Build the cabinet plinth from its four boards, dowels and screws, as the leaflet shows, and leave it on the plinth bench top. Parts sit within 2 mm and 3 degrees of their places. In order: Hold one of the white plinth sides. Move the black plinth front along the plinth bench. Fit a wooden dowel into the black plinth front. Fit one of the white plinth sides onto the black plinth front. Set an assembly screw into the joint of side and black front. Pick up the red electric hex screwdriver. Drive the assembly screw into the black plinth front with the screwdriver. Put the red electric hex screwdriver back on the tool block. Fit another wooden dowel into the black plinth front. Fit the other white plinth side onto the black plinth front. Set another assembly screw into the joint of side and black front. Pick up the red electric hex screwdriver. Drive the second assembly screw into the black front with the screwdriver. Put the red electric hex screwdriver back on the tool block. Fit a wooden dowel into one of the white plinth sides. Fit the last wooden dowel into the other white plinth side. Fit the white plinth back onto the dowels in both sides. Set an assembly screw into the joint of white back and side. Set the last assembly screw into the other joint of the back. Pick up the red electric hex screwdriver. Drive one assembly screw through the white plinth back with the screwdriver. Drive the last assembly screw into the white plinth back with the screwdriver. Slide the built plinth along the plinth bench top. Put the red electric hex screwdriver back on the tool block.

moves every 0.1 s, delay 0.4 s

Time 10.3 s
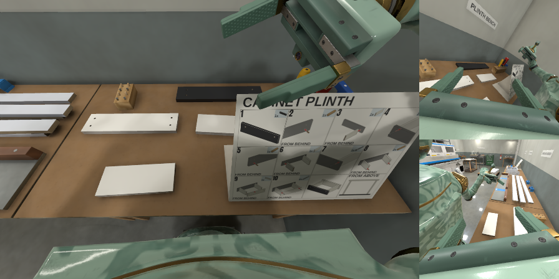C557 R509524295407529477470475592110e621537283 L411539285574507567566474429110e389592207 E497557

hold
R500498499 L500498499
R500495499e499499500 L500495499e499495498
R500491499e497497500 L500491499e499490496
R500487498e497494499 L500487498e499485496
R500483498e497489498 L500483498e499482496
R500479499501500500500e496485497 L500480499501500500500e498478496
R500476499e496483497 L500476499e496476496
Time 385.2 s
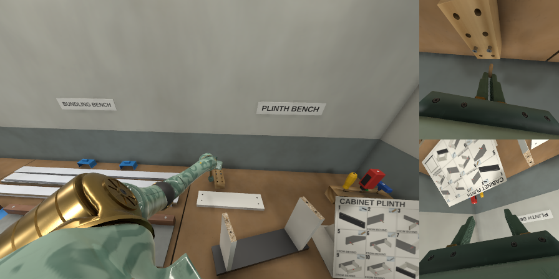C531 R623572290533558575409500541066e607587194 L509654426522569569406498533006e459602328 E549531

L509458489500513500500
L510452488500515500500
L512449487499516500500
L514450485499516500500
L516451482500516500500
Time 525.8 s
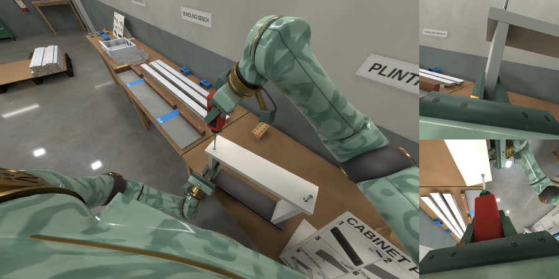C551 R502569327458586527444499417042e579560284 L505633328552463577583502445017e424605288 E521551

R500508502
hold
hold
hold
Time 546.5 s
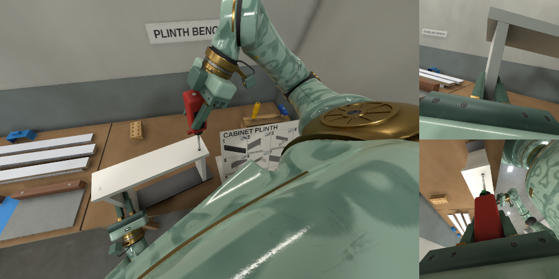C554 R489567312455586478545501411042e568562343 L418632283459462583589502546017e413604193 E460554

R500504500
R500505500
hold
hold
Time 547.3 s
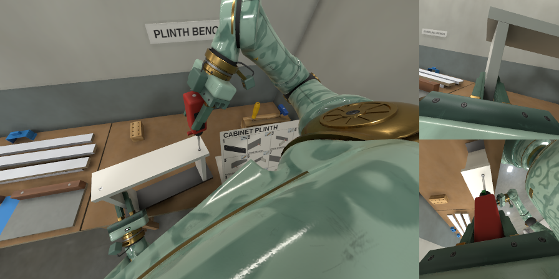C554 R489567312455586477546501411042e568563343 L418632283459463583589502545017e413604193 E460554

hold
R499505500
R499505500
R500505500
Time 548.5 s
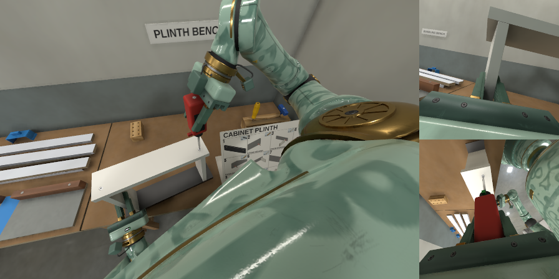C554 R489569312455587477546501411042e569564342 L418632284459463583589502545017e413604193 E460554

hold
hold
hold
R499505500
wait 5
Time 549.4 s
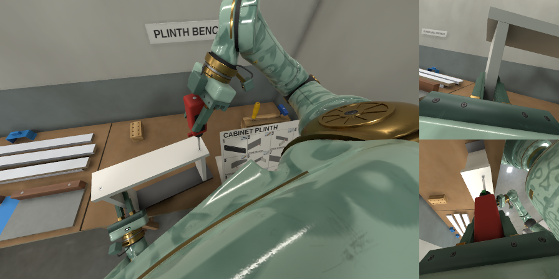C554 R489569312455587477547501412042e569564342 L418632284459463583589502545017e413604193 E460554

R500503500
R500500500
R499497500
R499494500
R500487500500506501500
R500481501e496489505
R501479501e495487506
R501481502501504500500e496484506
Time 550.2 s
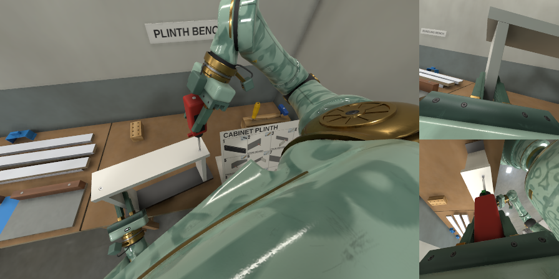C554 R488568312456587476546499411042e568563342 L419632283459463583590502544017e413604192 E460554

R502485502e500486504
Re502490502
hold
hold
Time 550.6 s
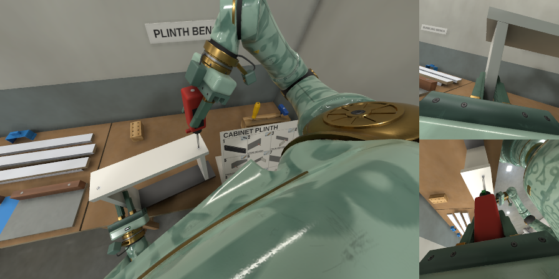C554 R488563311455586477545499411042e566561344 L419631284458463583590497544018e413604192 E460554

hold
hold
R500499499500499500500
hold
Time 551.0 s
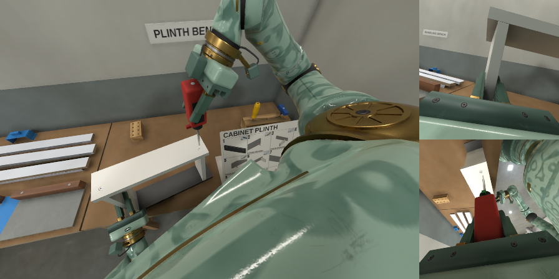C554 R489560312455586479542499409042e566557345 L418632283458462583589502546018e413605193 E460554

hold
hold
hold
hold
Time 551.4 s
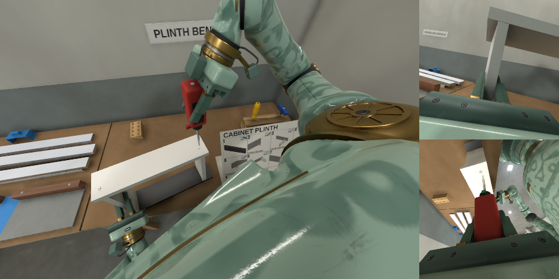C554 R488560312455586478543499410042e566558345 L418632283458462583589502546017e413605193 E460554

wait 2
R502493508501505497500
R504487516502510494500
R508489524503513492500
R511494531503515491500
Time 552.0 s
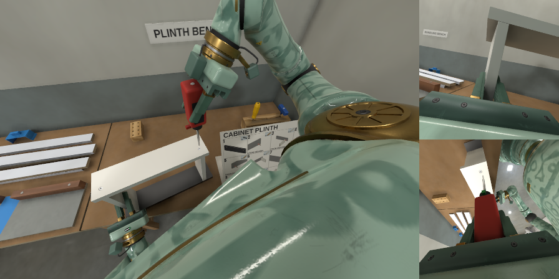C554 R488560312455586478543499410042e566558345 L418632283458462582589502546017e413605193 E460554

R513499535504516491500
R514502536505516491500
R515504536505517492500
R516504537506517492500
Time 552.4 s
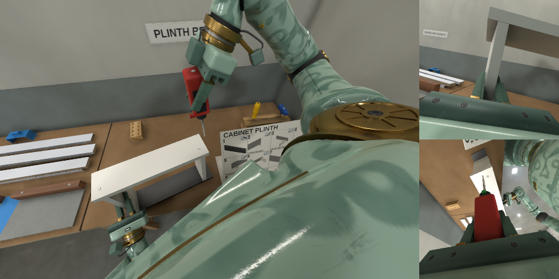C554 R491557320461591488528499404042e567550346 L419632283458462582589502546017e414605193 E460554

R517504537506517492500e508496498 L500500500
R518505537507517493500e507497497 Le497498503
R520506536507517494500
R522505535508516494500
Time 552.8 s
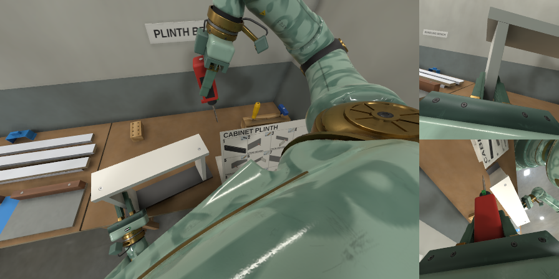C554 R498558338473596504501505400042e574542345 L418632283458462582589502546017e413605193 E460554

R525505534508517495500
R527505532508517496500
R530506531509517497500
R532506530509517499500
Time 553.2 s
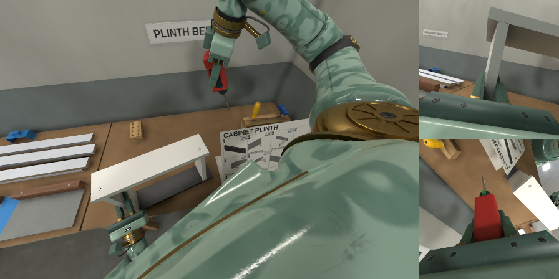C554 R505561352484597518479514403042e577541344 L418632283458462582589502546017e413604193 E460554

R534505527508517500500
R535505525508517501500
R535505523509517502500
R536505522508517503500
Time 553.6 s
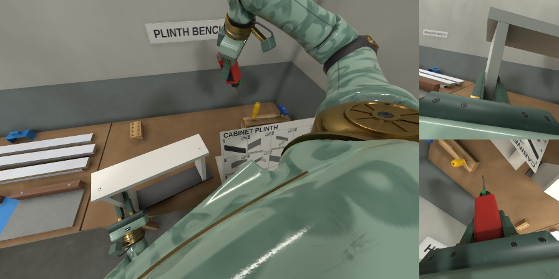C554 R517564367495595532456527414042e584540340 L418632283458462582589502546017e413604193 E460554

R537505520507517504500
R538505518507517505500
R537505516507517506500
R537505515506517507500
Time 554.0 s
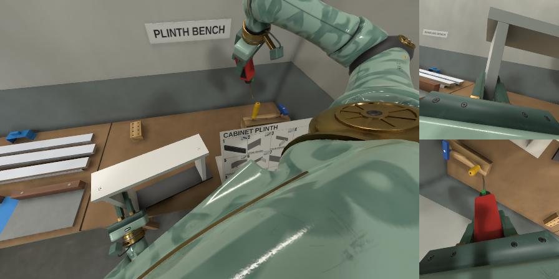C554 R533566378503590544435535432042e595538333 L418632283458462582589502546017e413604193 E460554

R536505514505517508500
R535507514504516509500
R535509514503515509500
R536511515502513510500
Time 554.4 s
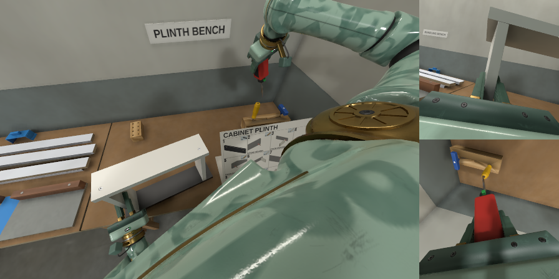C554 R551570386509585552416534458042e607530320 L418632283458462582589502546017e413604194 E460554

R538515516500508512500
R540521517498503513500
R537529516498501514500
R531536514498500513500
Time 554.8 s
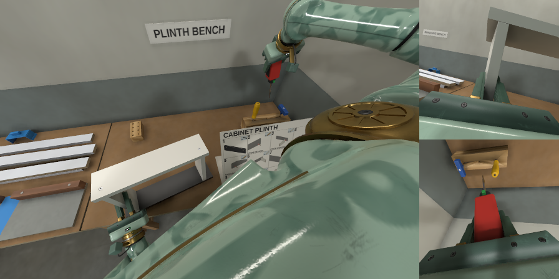C554 R567574393509584553405523480042e612525312 L418632283458462582589502546017e413604193 E460554

R522543511499500508500
R512548508
R506546505
R503538503
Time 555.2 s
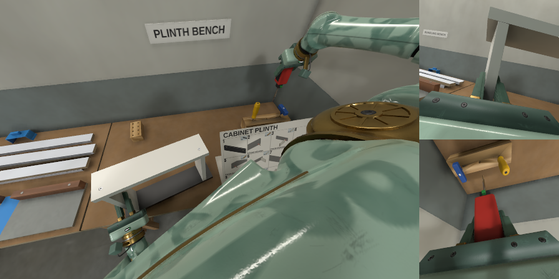C554 R581585399495586551402504483042e614524307 L418632283458462582589502546017e413604194 E460554

R501521501e497509507
R499507499
hold
hold
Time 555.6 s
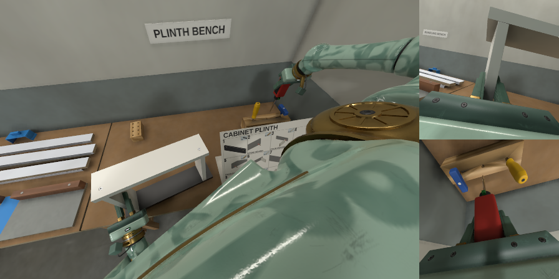C554 R587605403491586550401500483042e613528311 L418632283458462582589502546017e413604193 E460554

hold
hold
hold
R499498500
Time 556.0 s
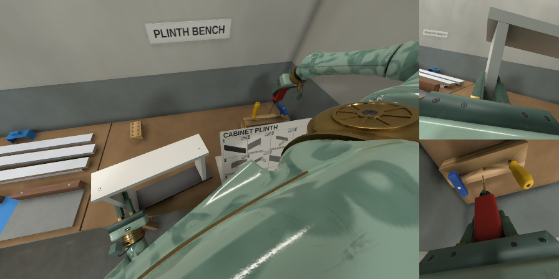C554 R587609403491586550401500483042e612530313 L418632283458462582589502546017e413604193 E460554

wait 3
E492493
E469473
E440448
E421431
E421431
E444451
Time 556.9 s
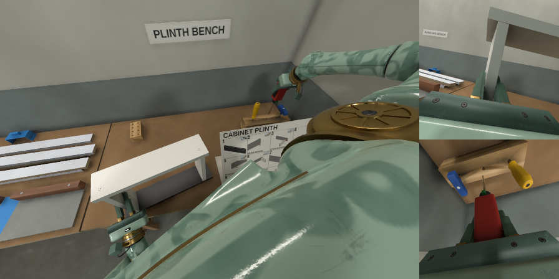C553 R584609404490586550402500481042e610531315 L417632282457462582588502548017e413604192 E459553

hold
hold
hold
hold
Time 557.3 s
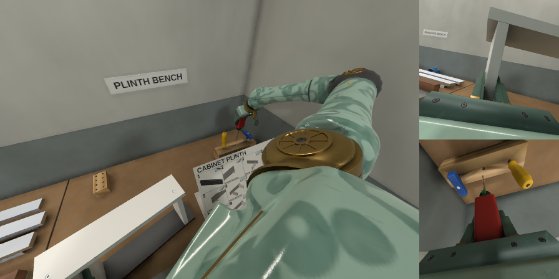C540 R534614418477586546410500455042e584535339 L407637255436462567572502570017e427609167 E443539

hold
hold
hold
hold
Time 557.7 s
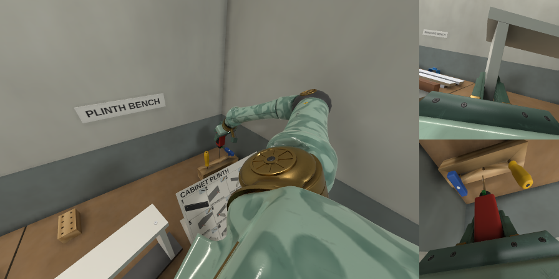C534 R515615419473586543416500446042e572537346 L405639244430462560564502577017e434611159 E437534

hold
R500500499
R499504497
R499508494499501499500
R499510493
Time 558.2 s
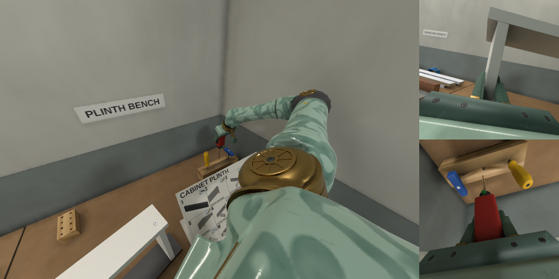C534 R514615419472586543416500446042e572537346 L405639244429462560564502577017e434611159 E437534

R499509493
R499505496
hold
R500499499
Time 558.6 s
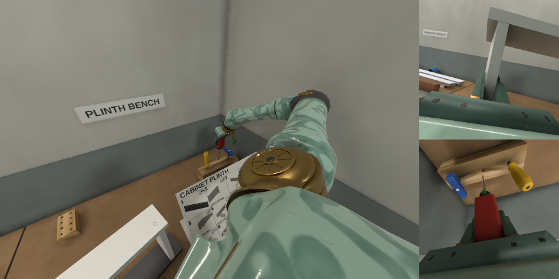C534 R514618418474587543415500447042e571538347 L405639244430462560564502577017e434611159 E437534

hold
hold
R501499501
hold
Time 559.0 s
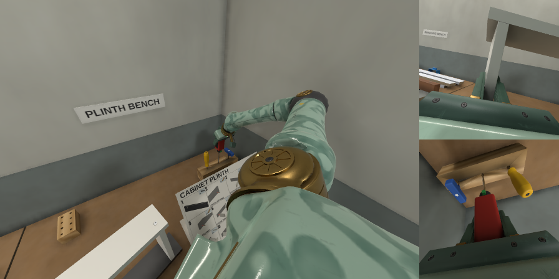C534 R514620417474587542415500447042e571538347 L405639244430462560564502577017e434611159 E437534

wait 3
R500502500
R500506500
R500508499
R501507499500501499500
